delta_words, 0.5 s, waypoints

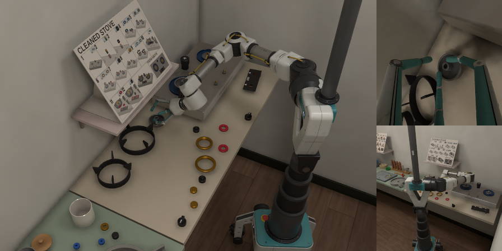R -165 1382 1471, -68 64 35, 57 77 -29, 40, tips 0 -27 199, 23 13 199, -23 13 199. Base. Camera 1434, 0 70 71, 100 0 0

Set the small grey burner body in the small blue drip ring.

R down 18 tipaway 0 close 1t500500500i500499500m500500500 B500500500
